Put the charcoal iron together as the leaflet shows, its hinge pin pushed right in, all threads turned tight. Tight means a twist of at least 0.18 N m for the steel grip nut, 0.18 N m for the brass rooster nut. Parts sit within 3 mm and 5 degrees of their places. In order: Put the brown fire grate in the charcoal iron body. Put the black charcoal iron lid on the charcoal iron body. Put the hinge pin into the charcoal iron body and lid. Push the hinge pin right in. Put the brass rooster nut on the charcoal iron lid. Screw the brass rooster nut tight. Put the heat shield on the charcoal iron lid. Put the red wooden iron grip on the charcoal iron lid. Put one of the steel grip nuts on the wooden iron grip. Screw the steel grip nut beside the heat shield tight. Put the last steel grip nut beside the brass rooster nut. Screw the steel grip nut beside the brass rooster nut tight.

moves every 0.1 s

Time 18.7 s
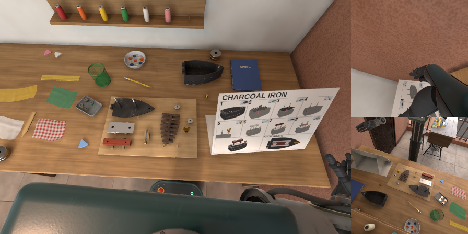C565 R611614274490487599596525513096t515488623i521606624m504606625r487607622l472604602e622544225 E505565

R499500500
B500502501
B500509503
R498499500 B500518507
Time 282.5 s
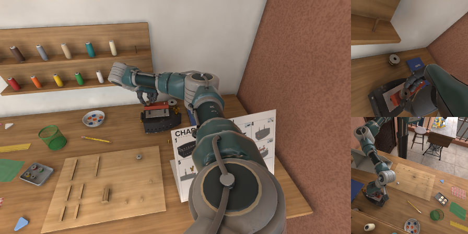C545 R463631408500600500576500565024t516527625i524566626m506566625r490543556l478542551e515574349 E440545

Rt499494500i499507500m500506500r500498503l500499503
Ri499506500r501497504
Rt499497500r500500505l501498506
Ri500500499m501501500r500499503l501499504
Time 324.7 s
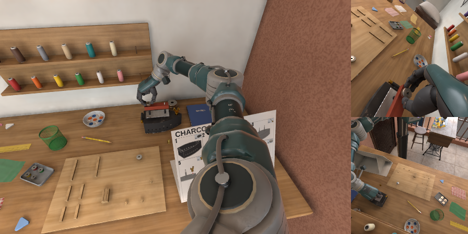C545 R464632409500600500400500492018t515532623i523565625m506565625r490540558l479539553e533570347 E440545

R501500497500531500500
R501500498500530500500
R501500498500530500500m500492497r500501499l500501499
R501500498501531500500
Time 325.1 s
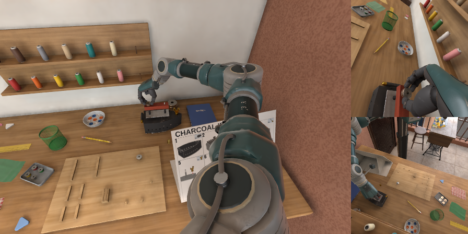C545 R464632409500600500404500529018t514532623i524565625m506565625r490541557l479540551e543565345 E440545

R501500498501531499500
R501500498501531499500t502512497r499502499l500501500
R502500499501531500500
R502500499501531500500
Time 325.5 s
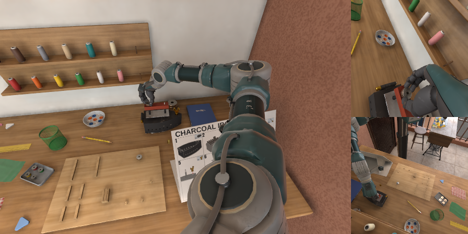C545 R464632409500600500428500570018t515532623i524565625m506565625r490543556l478542551e546563345 E440545

R502500499500531500500
R501499499500531500500
R501499499500531500500
R501499499501531499500e485504505
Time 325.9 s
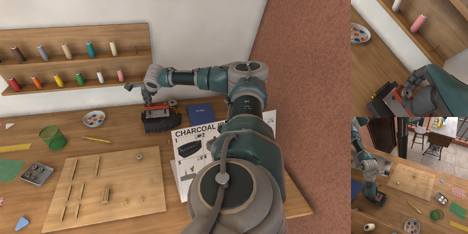C545 R464632409499600499463500593018t516532624i524566625m506564625r489543556l478542551e544564345 E440545

R501499499501531499500
R501499499501531500500
R501499499500531500500
R501499499500530500500
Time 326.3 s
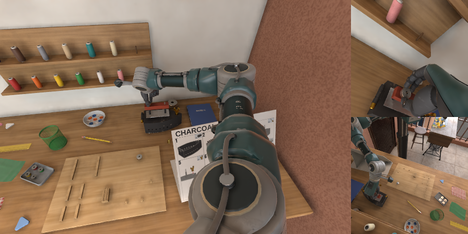C545 R464632409499600500505500600018t517532624i524566625m506563624r489543556l478542551e537566347 E440545

R501498500500530500500
R501498499501531500500
R501499499500531499500t499514495m500496498e469505504
R501499499500530499500
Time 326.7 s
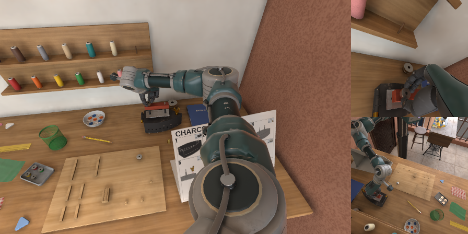C545 R464632409499600500546500589018t516530624i524565625m506562624r489543556l478542551e527569349 E440545

R501498499500530500500
R501498499500529500500
R502498499500519500500
hold
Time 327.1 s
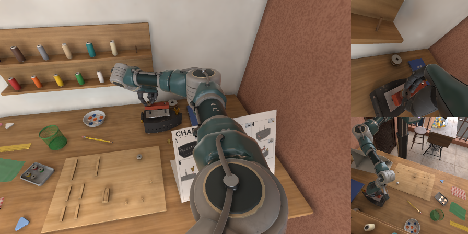C545 R464632408499600500575501566018t514530624i524564625m506563624r489543556l478542551e517571349 E440545

hold
R502499499500500500500t502512497i499496499m500497499
Rt500504499i500499500m500499500
Rt499500500i500501500m500501500
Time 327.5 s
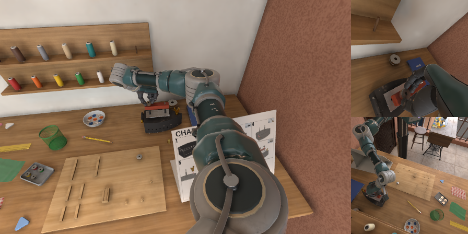C545 R464632409500600500576500565020t515529624i524565625m506562624r489543556l478542551e516571349 E440545

R501499499t500499500i500501500m500502500
Rt500499500i500502500m500503500
Rt500499499i500503500m500504500
Rt500497499i500505500m500505500r500499501l500499501
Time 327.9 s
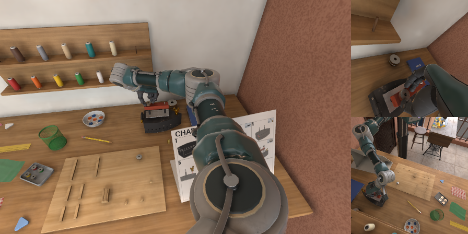C545 R464632409500600500576500565026t515525624i524567625m506566624r489543556l478542551e516571349 E440545

Rt500496500m500505501
Rm500504501r500498506l501498505
Rr500499504l501499503
R500499498500497500500r500499507l501499506
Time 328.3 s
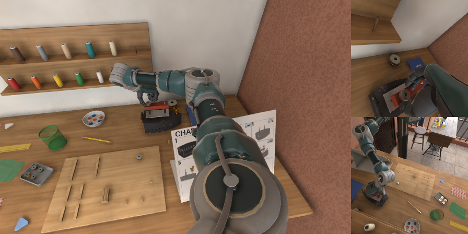C545 R464632409500600500575500566034t514522624i524571625m506570625r490541560l478540555e516571349 E440545

R500499498500481500500
R501499499500463500500t501501500r500499505l501499504
R503499498500453500500r500500502l500500502
R503499498499451500500r500500501
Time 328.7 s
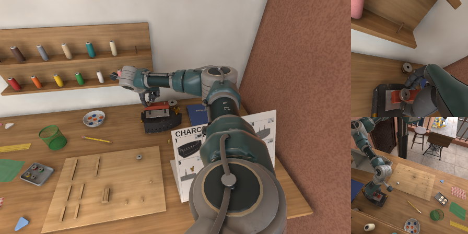C545 R464632409500600500535500594033t515522624i524571625m506571625r490541566l478539559e527569349 E440545

R501500498499450501500
R500500499499450501500
R500499498500451501500l501500500
R500499498499452501500
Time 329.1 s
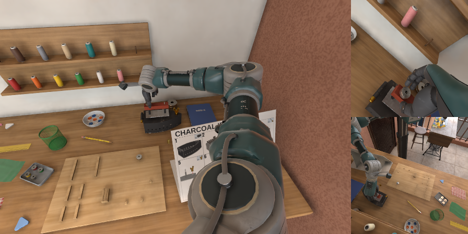C545 R464632409501600500468501595033t515522624i524571625m506571625r490541566l479539560e542565346 E440545

R500499498499456501500
R500499499500461501500
R500498499500464501500
R500498499500465501500
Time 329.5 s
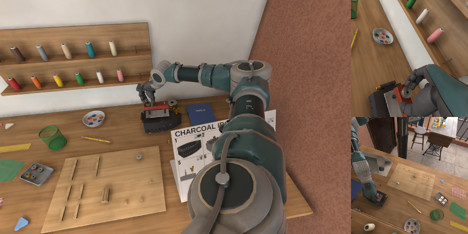C545 R464632409501600500423501564033t515522624i524571625m506571625r490541566l479539560e546563345 E440545

R500499499500465501500
R500499499500464501500e485506505
R500498499499462501500
R499497499500459501500
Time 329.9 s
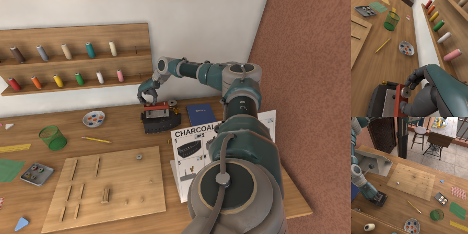C545 R464632409500600500402500519033t515522624i524571625m506571625r490541566l479539560e541566346 E440545

R499499498500457501500
R500499498500456500500
R500498498500466500500
R500498497500483500500
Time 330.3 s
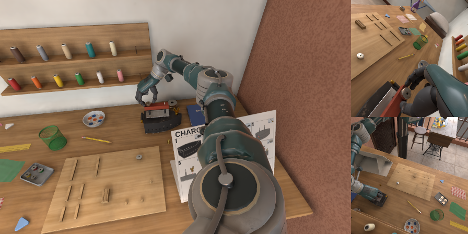C545 R464632409499600500405500468033t515522624i524571625m506571625r490541566l479539560e524571348 E440545

hold
hold
hold
Rt500503500i500498500m500498500
